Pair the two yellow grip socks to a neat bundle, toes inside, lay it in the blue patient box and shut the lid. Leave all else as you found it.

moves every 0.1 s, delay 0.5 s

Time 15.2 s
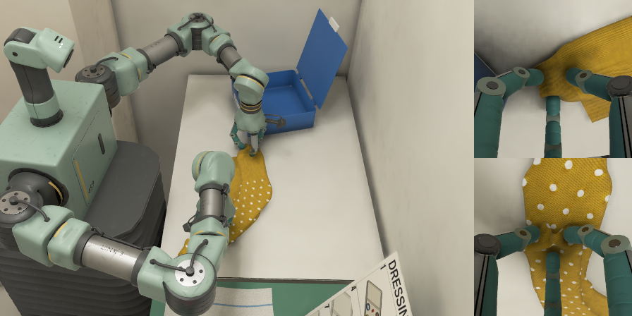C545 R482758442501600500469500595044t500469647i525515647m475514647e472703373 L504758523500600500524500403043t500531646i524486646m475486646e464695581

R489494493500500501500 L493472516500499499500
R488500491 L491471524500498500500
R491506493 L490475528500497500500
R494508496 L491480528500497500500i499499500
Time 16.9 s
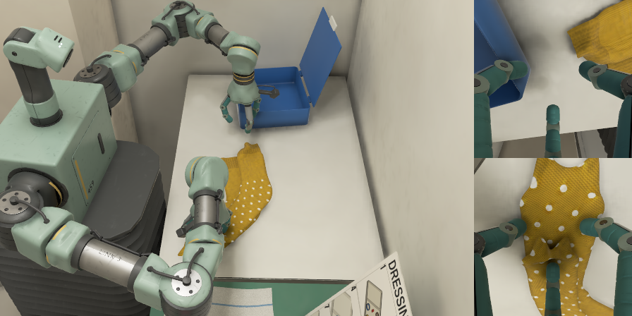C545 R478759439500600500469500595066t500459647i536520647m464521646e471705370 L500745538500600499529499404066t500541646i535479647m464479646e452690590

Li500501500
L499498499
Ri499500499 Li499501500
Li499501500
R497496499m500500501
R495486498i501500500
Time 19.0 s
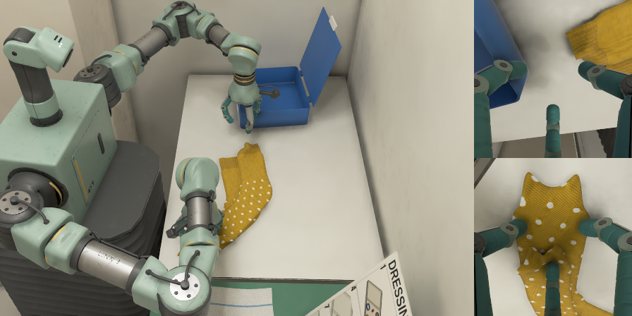C545 R474757438500600500472500596059t500463647i533519646m467519646e470705369 L501746535500600499529499404058t500536646i532481647m467481647e455690588

R505512505 L501520492t500496499i494504498m506503499
R501510501 L499512497t500489497i486508494m514508495
Ri502501501m498501501 Lt500499500i498501500m502501500
Lt500504502i507496503m494497502
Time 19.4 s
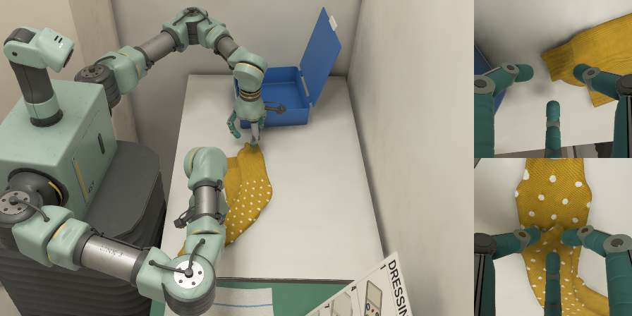C545 R478755442500600500472500596032t500474645i520511644m480511644e472702372 L504752526500600500529500404050t500533646i528484646m471484646e461692584

Lt500508503m490494504
hold
Lt500503501i505497501
Li504497501
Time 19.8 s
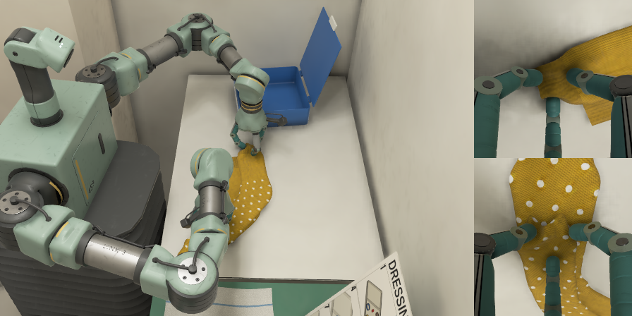C545 R481758445500600500472500596043t500470646i526515646m475515646e473704375 L505759524500600499529499404024t500522644i516491642m483491643e464695581

hold
Lt500502501i503497501
Rt500505500i496498500m504498500 Lt500496500i497501501m504502500
hold
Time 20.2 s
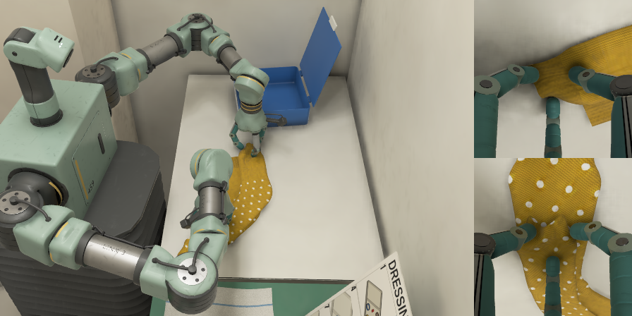C545 R481758444500600500472500596044t500470646i526515647m474515647e473705375 L505759524501600499529499404041t500529646i524486646m475485646e464696581

Ri496498500m504498500 Lt500495500
Rt500505500i496498500m504498500 Lt500496500i496502500m504502500
Ri496498500m504498500 Lt500496500i496502500m504502500
Rt500505500i496497500m504497500 Lt500495500i496502500m504502500
Rt500505500i496497500m505497500 Lt500496500i496502500m504502500
Rt500505500i496497500m505497500 Lt500496500i496502500m504502500
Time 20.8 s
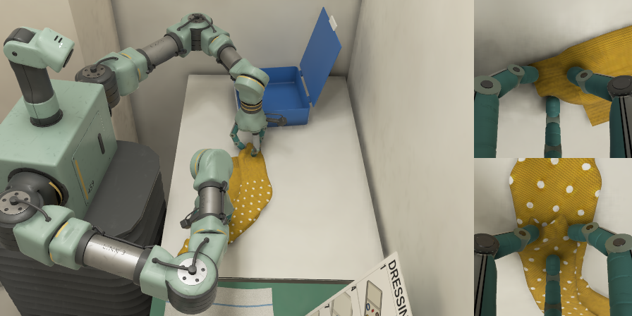C545 R481758444500600500472500596036t500475646i523513647m477513647e473705375 L505759524501600499529499404035t500525646i523487647m478487646e464695582

Rt500505500i495498500m505497500 Lt500496500i496502500m504503500
Rt500505500i495498500m505497500 Lt500496500i496502500m504503500
Rt500505500i495498500m505497500 Lt500496500i497502500m504503500
Rt500505500i495497500m505497500 Lt500495500i497502500m504502500
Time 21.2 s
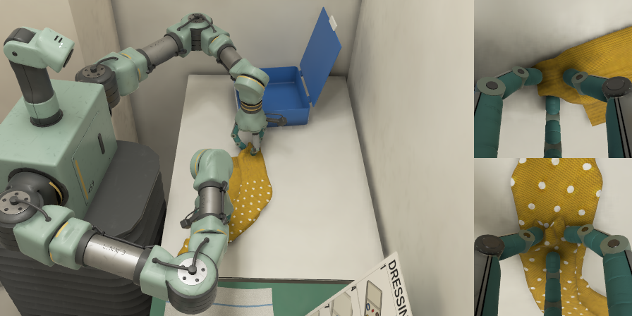C545 R481758444500600500472500596027t500480646i519511647m481511647e473705375 L505759524501600499529499404027t500521646i519489646m482489646e464695582

Rt500505500i495497500m506497500 Lt500495500i497502500m504502500
Rt500505500i495497499m506497499 Lt500495500i497502500m505502500
Rt500506500i494497499m506496499 Lt500495500i497502500m505503500
Rt500506499i494496499m507496499 Lt500495500i496502501m505503500
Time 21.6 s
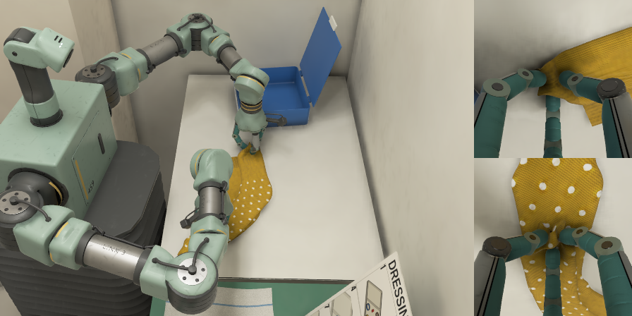C545 R481758444500600500472500596015t500486647i514508647m486508647e473705375 L505759524501600499529499404017t500516646i514491646m486492647e464695582

Rt500504499i494496499m507496499 Lt500494500i496502500m506504499
Rt500505498i496497498m505497498 Lt500499499i495503499m507505498
Rt500515493i484490490m517490489 Li494504499m503503498
Rt500524486i473484479m528483478 Li494504499
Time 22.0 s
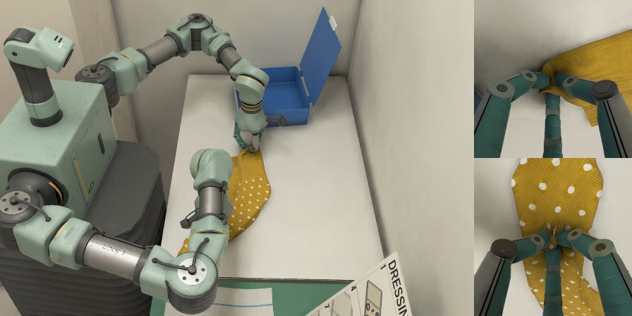C545 R481758444500600500472500596006t500490648i510506647m491506648e473704375 L505759524501600499529499404008t500511647i511493646m490494647e464695582

Rt500529480i466480470m534480469 Lt500493497i493503496m510506495
Lt500483491i482509487m522512485
Lt500475485i473515477m532517475
Rt500528481 Lt500473482i469517473m535520470
hold
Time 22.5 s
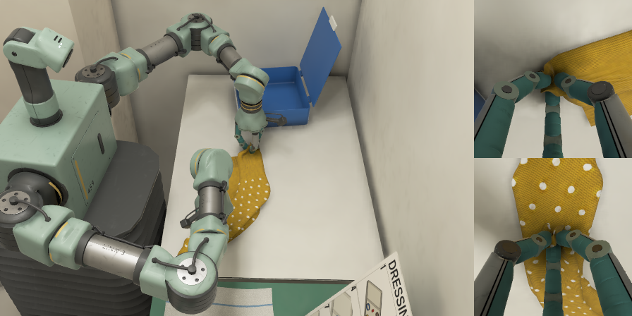C545 R481758445500600500472500596003t500491648i509506648m492505649e473704375 L505759524501600499529499404006t500511648i510495648m491495649e464695582

hold
Lm534520470
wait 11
R498492499 L499493499501500500500
R498480498 L498480498
R501466493 L501466493t500474483
R506457486 L507456487
R513455477500501500500 L515455478501501501500
R521460470500502500500 L523458471
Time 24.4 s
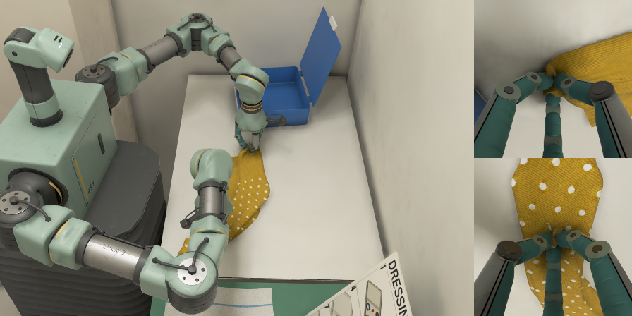C545 R481758444500600500472500596002t500493648i509506648m493505649e473704375 L505759524500600500529499404003t500509647i508496647m491495648e464695581

R526466465 L529464465500502501500
R529471462500502500500 L532469463500502500500
R528475463500502500500 L531474464
R526478467 L527477467500502499500
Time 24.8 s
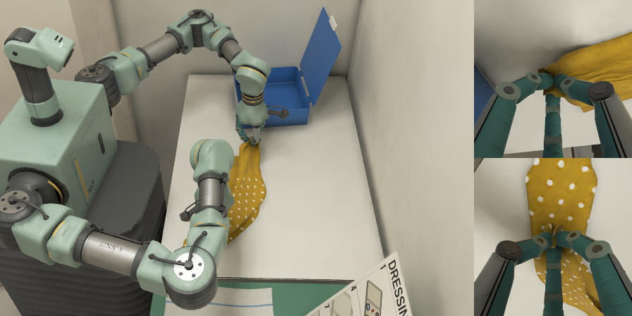C545 R482748442500600500472500596002t500493648i509506648m493505649e473698374 L506749522500600500529500404003t500509647i508496647m491495648e465691580

R521482472500502500500 L523480472
R517485477 L518483478
R511489484 L513488484
R506493491
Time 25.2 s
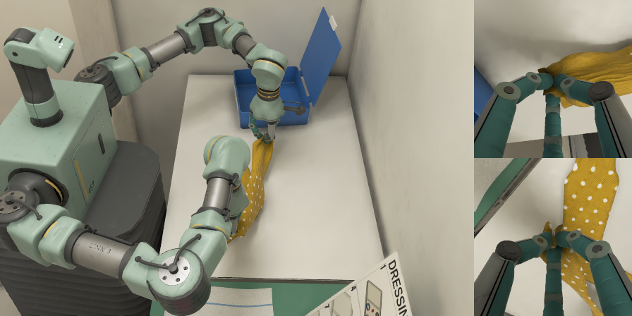C545 R492736429500600500474500597002t500493648i509506648m493505649e468687364 L517736509499600501527501404003t500509647i508496647m491495648e477683566

hold
hold
hold
hold
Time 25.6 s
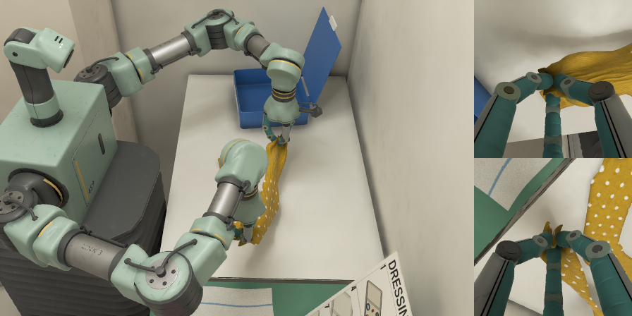C545 R499731421499600501476499597002t500493648i509506648m493505648e465682360 L525731501500600500525501403003t500509647i508496647m491495648e482679557

hold
hold
hold
hold
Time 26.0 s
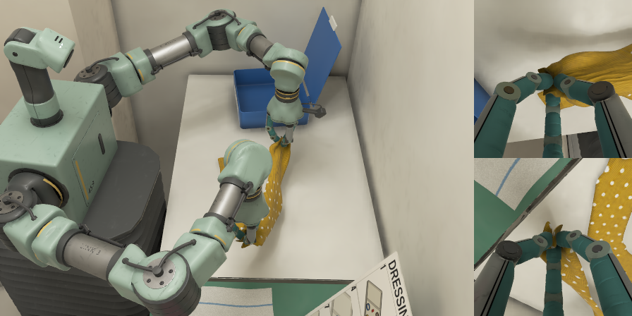C545 R500730420499600500476500597002t500493648i509506648m493505649e465681360 L525730500500600500525500403003t500509647i508496647m491495648e483678556

L499499500
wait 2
R491507502 L491507503
R483515505 L482514506
R475523508 L474522509
R471525510 L471524510
R469526511 L469525510
R467526511 L467525510
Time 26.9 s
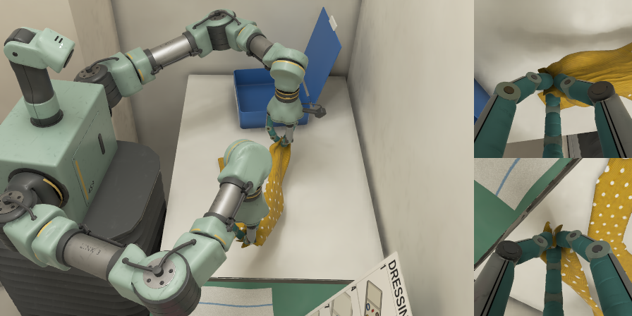C545 R500730420500600500476500597002t500493648i509506648m493505649e465681360 L526730500500600500525500403003t500509647i508496647m491495648e483679556

R467525510 L466524510
R466524510 L466524511
R466524510 L466524511
R467524510 L466524511
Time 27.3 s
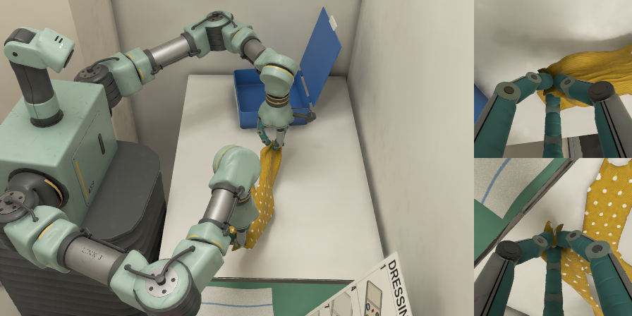C545 R493736423500600500476500597002t500493648i509506648m493505649e465687359 L519737502500600500525500403003t500509647i508496647m491495648e480683561

R469524510 L468524510
R472523509 L472522508
R476520507 L477519507
R481516505 L481515505
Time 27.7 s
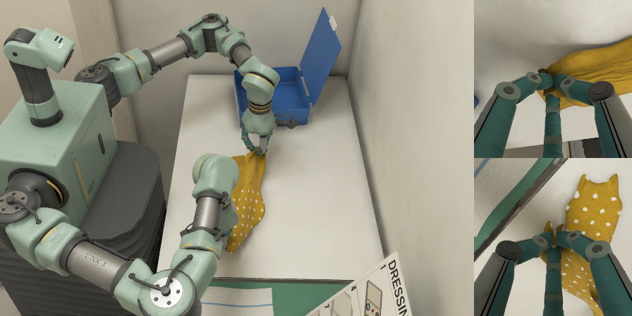C545 R483745426500600500476500597002t500493648i509506648m493505648e466694359 L508746506500600500525500403003t500509647i508496647m491495648e476689568

R488510502 L488509503
L493504501
hold
hold
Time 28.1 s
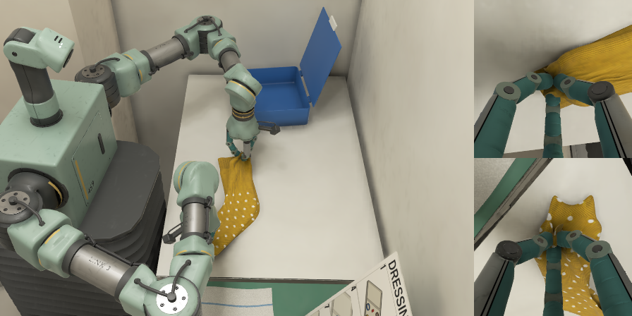C545 R472754430500600500476500597002t500493648i509506648m493505648e466702360 L498754510500600500525500403003t500509647i508496647m491495648e471694574

hold
hold
hold
hold
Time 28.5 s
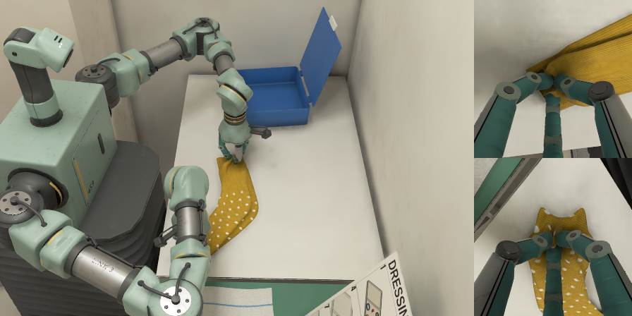C545 R468758431500600500476500597002t500493648i509506648m493505648e466706361 L493758511500600500525500403003t500509647i508496647m491495648e469696577

Rt500526483i469481473m531481472 Lt500476484i472516475m532519472
Rt500509491i484489486m516490485 Lt500492493i486508488m517510486
Rt500484498i511505497m488505497 Lt500517499i512493498m490494497
Rt500472500i526514499m474514499 Lt500525500i527484500m474485499
Rt500471501i529517500m469517500 Lt500532501i530481501m471482500
Rt500478501i521512501m478513501 Lt500521501i521487502m478487501
Rt500490500i508505500m490506500 Lt500509500i508495500m491495500
Rm498501500 Lm498499500
R498497499500500499500 L499495500
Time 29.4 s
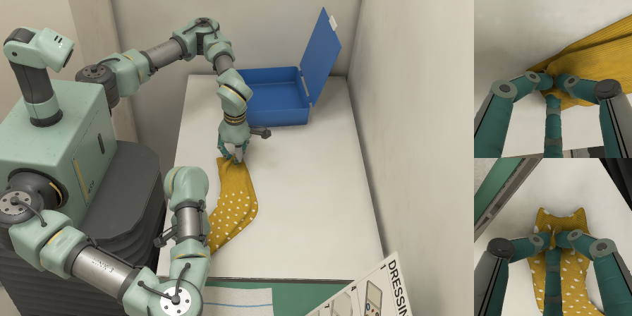C545 R467758431499600500476500597010t500486645i511507645m490506645e466706361 L493758511500600500525500403011t500516645i511494644m489494645e469696577

R495493497500499499500 L498486504
R492490495500498499500 L496476509
R489494493 L494471518
R488501493500497500500 L492471525500499500500
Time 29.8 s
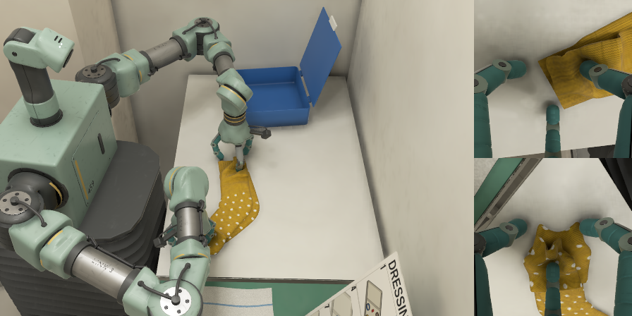C545 R467758431499600500476500597067t500459647i536521646m464521646e466706361 L493758511500600500525500403067t500541646i536479646m464479646e469696577

R491506495500498500500 L491476528
R495508497 L492481527500498500500
R498507499 L493486523500498500500
R499505499 L495490517
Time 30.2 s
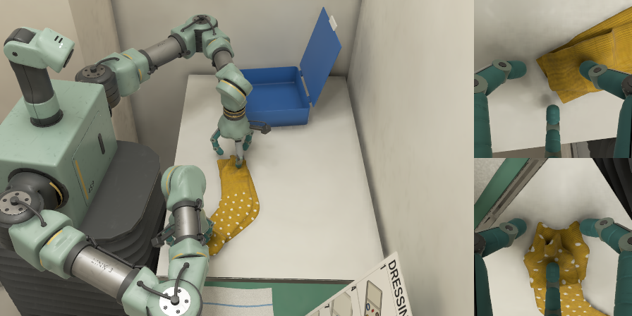C545 R466757430500600500475500597067t500459647i536521646m464520646e466705361 L492754513500600500525500403067t500541646i536479646m464479646e468695578

L496493510
hold
hold
L499499499
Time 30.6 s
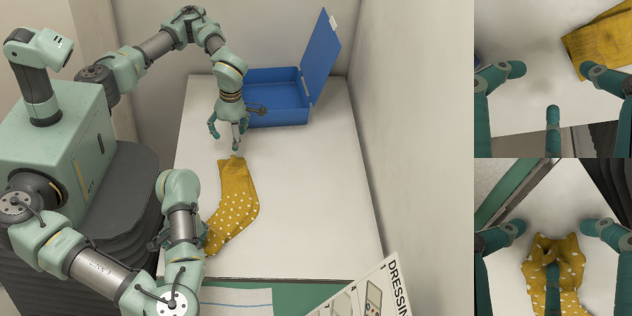C545 R464759429500600500473500596067t500459647i536521646m464520646e465706359 L490746522500600500527500404067t500541646i536479646m464479646e460691584

Rm500500501 L499499499500499500500
hold
hold
Rt500502500i499499500m501500501
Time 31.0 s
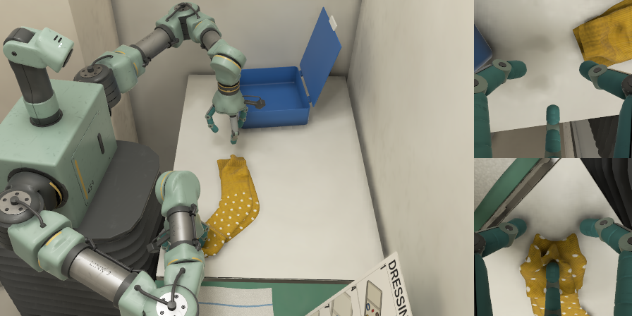C545 R464759429501600500473500596067t500459647i536521646m464520646e465707359 L489745526500600500528500404067t500541646i536479646m464479646e456690587

Rt500510500i492495501m508495501
Rt500512500i490494500m510494500
Rt500513500i490494500m511494500
Rt500513500i489493500m511494500
Rt500513500i489494500m510494500
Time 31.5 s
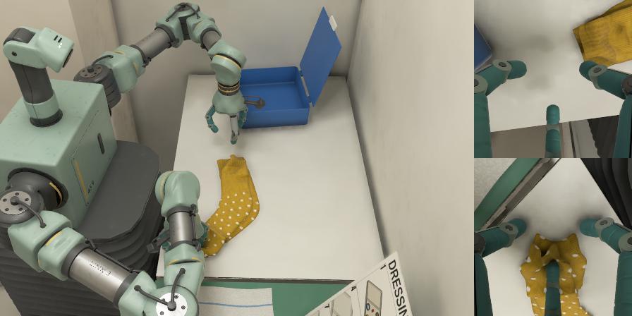C545 R464759429501600501473500596066t500459647i536521646m465520646e465707359 L489745526500600500528500404067t500541646i536479646m464479646e456690587

Rt500513500i489494500m510494500
Rt500506499i489494499m510494500
Rt500506499i495497499m510495500
Rt500504500i495497500m504498501
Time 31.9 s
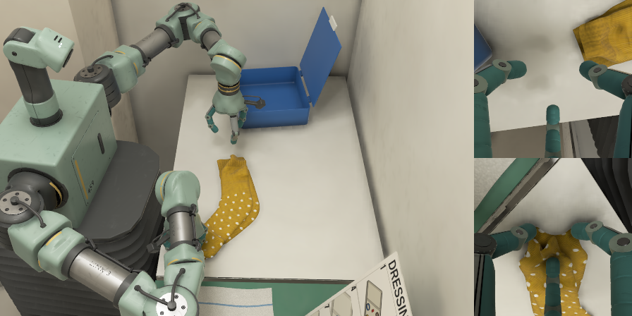C545 R464759429501600501473500596043t500472647i526515647m474515646e465707359 L489745526500600500528500404067t500541646i536479646m464479646e456690587

Ri496498500m504498500
Rt500506497i491495496m508496496
Rt500515492i479489487m520489488
R500493501t500519488i476487482m524486483
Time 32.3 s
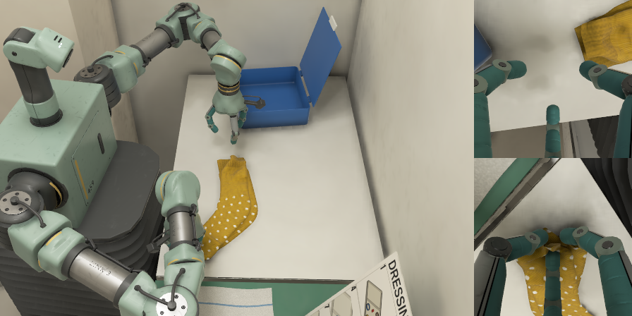C545 R464759429501600500473500596016t500485647i514508647m485508646e465707359 L489745526500600500528500404067t500541646i536479646m464479646e456690587

R504481505t500514492i482490488m519489488
R511470512499499501500t500512493i484491489m517490489
R518463519497498503500t500511494i486492491m516491491
R525463526495496505500i487493491m515492491
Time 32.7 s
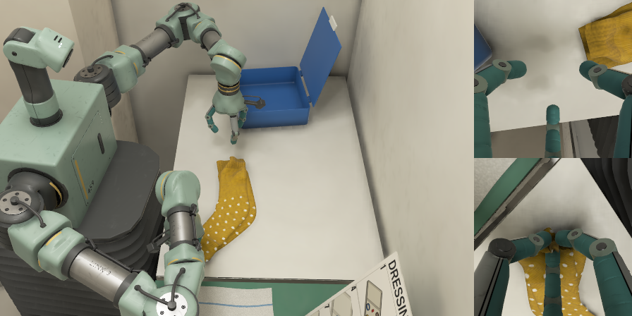C545 R464759429501600500473500596003t500491645i508504645m491505645e465707359 L489745526500600500528500404067t500541646i536479646m464479646e456690587

R530467531494495506500t500510495i487493492m514492492
R533475535493493507500t500507496i490495494m511494494
R534483538491492507500
R533494539490491507500i491495494
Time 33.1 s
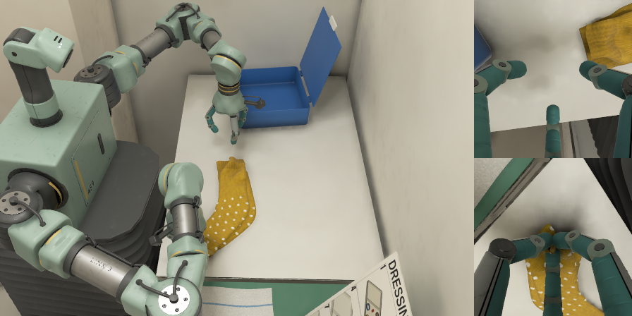C545 R466753431500600499472500596002t500491645i507504645m491505645e466703361 L489745526500600500528500404067t500541646i536479646m464479646e456690587

R531505539490491506500
R526515534491493506500
R521521528493496505500t500508496i490495494
R515522520495499503500
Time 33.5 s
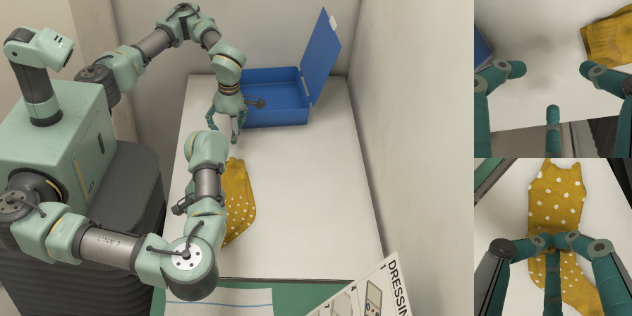C545 R476743441492599492466505594002t500491645i507504645m491505645e473692374 L489745526500600500528500404067t500541646i536479646m464479646e456690588

R510520515496500502500
R506514509
hold
R500502501500500500500
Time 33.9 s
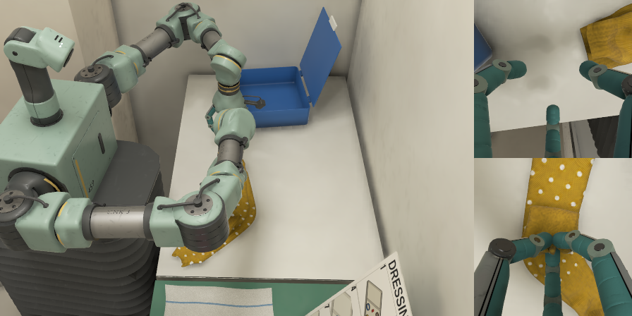C545 R486745454486597479457513589002t500491645i507504645m491505645e477685396 L489745526500600500528500404067t500541646i536479646m464479646e456690587

R499499500
hold
hold
Rt500507497i492496495m510495495
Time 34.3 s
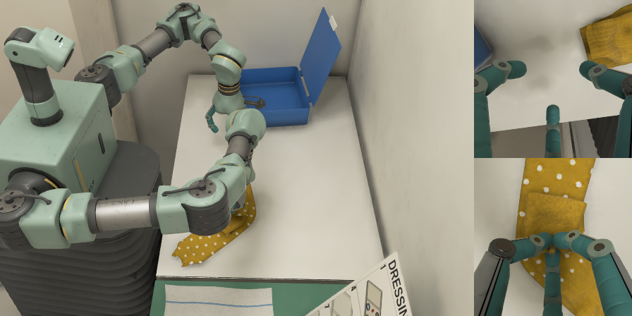C545 R490752459483595475456516588002t500491645i507504645m491505645e478688407 L489745526500600500528500404067t500541646i536479646m464479646e456690587

Rt500502498i497499497m505498497
Rt500494500i504503500m497502500
Rt500490501i509506502m493504501
Rt500490502i509506503m492505502
Rt500495501i506504502
R501499501501500499500m498502501
R506499509504500497500
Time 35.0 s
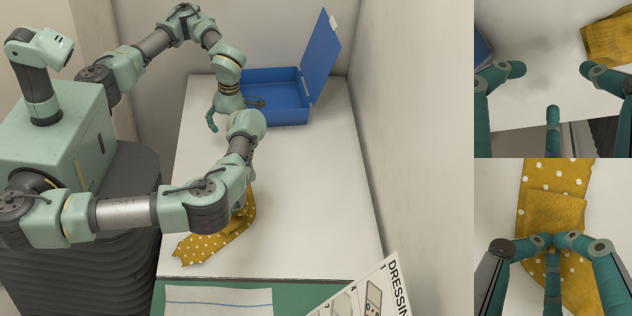C545 R490752459483595475456516588003t500490645i508504644m491505645e478688408 L489745526500600500528500404067t500541646i536479646m464479646e456690587

R512498517509500494500
R517495526513500491500
R519488526516500489500e501512497 L499498498
R514472516517500488500e500502485 L499498496e504502498
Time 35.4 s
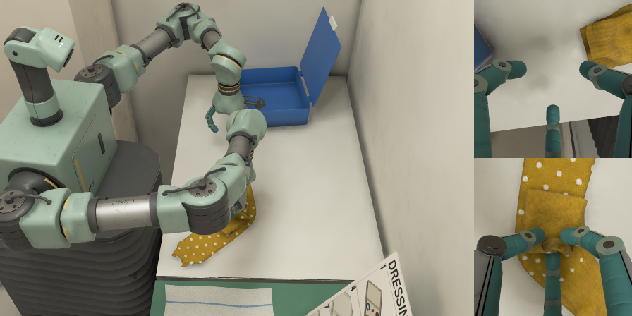C545 R490752459483595475456516588022t500481647i516510647m483510647e478688408 L489745526500600500528500404067t500541646i536479646m464479646e456690587

R507459498515500490500 L498496489
R498456474510500493500 L495494473
R491460455 L493490458
R486466443 L493490451
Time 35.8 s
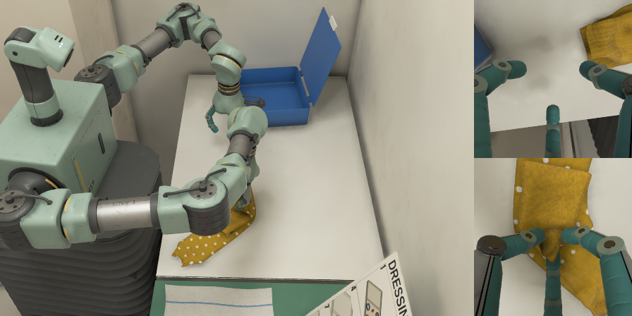C545 R496751467491599487457508590023t500481646i517510647m483510647e478690408 L489745526500600500529500404067t500541646i536479646m464479646e456690587

R484471438 L492491449
R483475436501500500500 L492493449
R482479435502500500500 L491495447500501500500
R482484434504499499500 L491498442
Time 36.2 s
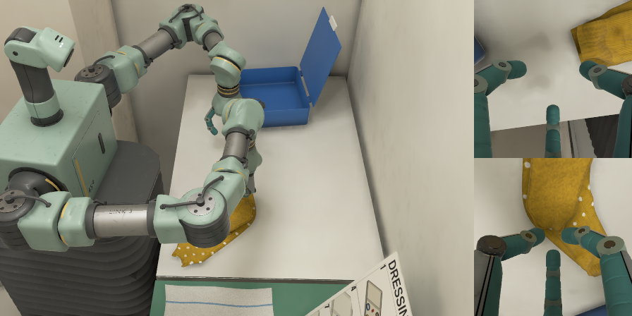C545 R497738463500600500457500590023t500481646i517510647m483510647e477686395 L488743519500600500528500404067t500541646i536479646m464479646e462690583

R482488433506499499500 L490501438
R482492432507499498500 L490504435500501500500
R482493431507500498500 L490505435
R482493432507500498500 L490506435500502500500
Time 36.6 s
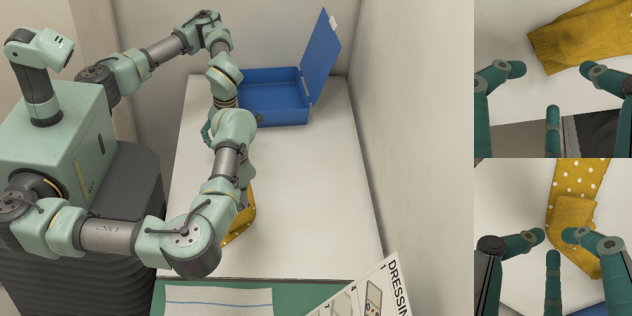C545 R493730444501600501457499590023t500481646i517510647m483510647e474682380 L487741504500600500528500404067t500541646i536479646m464479646e471689574

R482493433507499498500 L490506437
R483494438507499499500 L490505441
R485495443506499499500 L491504446499501500500
R487495451505500499500 L492504453
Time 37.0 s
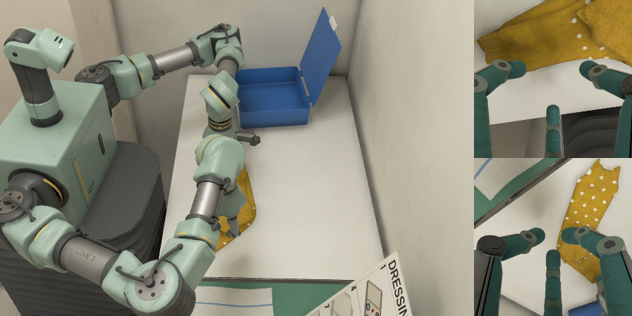C545 R487727419503599510456493590023t500481646i517510647m483510647e459683350 L484742481500600501527501404067t500541646i536479646m464479646e487689550

R489495458505500499500 L494504461499501500500
R491495467504500499500 L495503469
R493496476 L496502477
R495498486 L497500487
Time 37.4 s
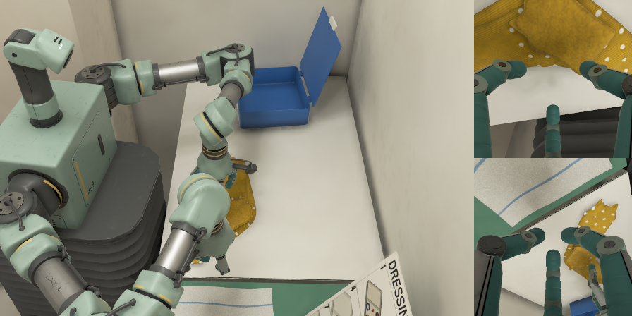C545 R482725400505598517456486589023t500481646i517510647m483510647e445685335 L481744462500600501526501403067t500541646i536479646m464479646e493691533

hold
R499499500500500500500 L499499500
R499498502
hold
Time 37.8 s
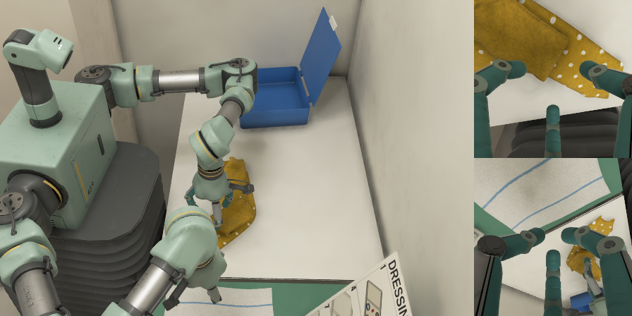C545 R479724385506597523455482587023t500481646i517510647m483510647e428687324 L479746448499600501525501403067t500541646i536479646m464479646e496692516

R499498501
hold
hold
R500498502 L500499502
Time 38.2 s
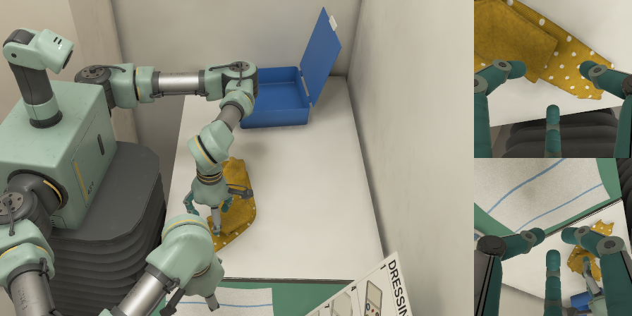C545 R478724383506597524455481587023t500481646i517510647m483510647e427687323 L479746446499600500525500403067t500541646i536479646m464479646e496692514

hold
hold
L499499502
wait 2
L491502493t500499500i499501500m501501500
L483506484t500491500i492505500m509505500
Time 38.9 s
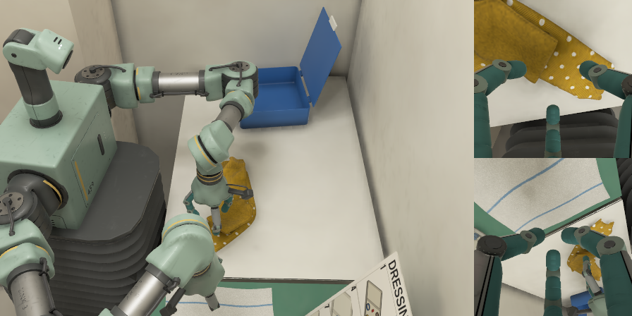C545 R479723383506597524455481587023t500481646i517510647m483510647e427687323 L479746446500600500525500403067t500541646i536479646m464479646e496692514

L475510475t500489500i490506500m510506500e500514466
R499499501 L471512470500499499500t500498500i499501500m501501500
L469513469t500493498i491505497m509505497
L470514470500498500500t500497500i498501500m503502500
L475517476t500494499i492504498m508504498
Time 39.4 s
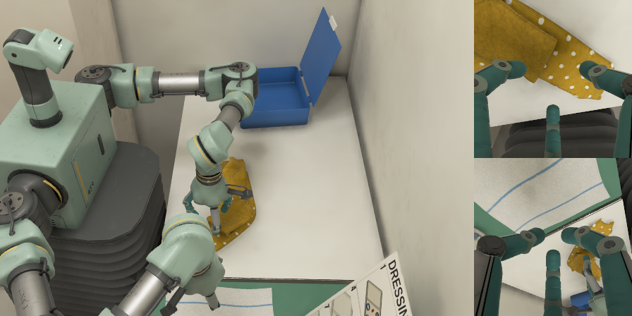C545 R479723384506597524455481587023t500481646i517510647m483510647e427687323 L477747445499600500525500403063t500539646i534480646m466480646e496693512

L482520483t500486496i483510493m518510493
L489520491t500499500i499501500m502501500
L495517497t500492498i491506497m510506497
L498511500t500507503i509495505m490494505
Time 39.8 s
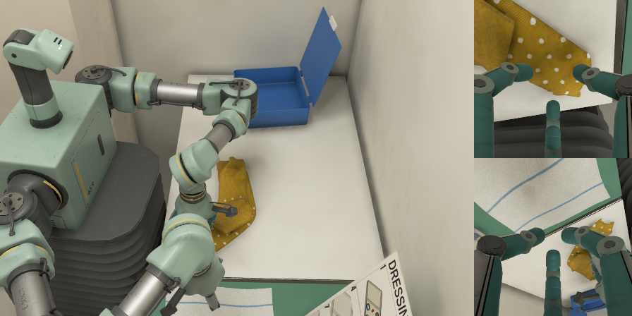C545 R479723383506597524455481587023t500481646i517510647m483510647e427687323 L469751435500600501526501403046t500531645i527485645m473485645e495696502

L499505501
Lm491495503
Lt500506502i506496502m494496502
Lt500505502i506496502m494497502
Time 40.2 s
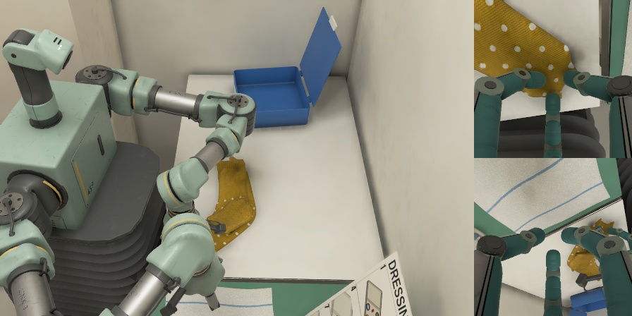C545 R479723384506597524455481587023t500481646i517510647m483510647e427687323 L463758429500600501527501404026t500523644i518490643m483490643e493702493

Lt500505502i507496502m494497502
Lt500497501i499501501m502501501
Lm503502501
Lt500495500i497502501
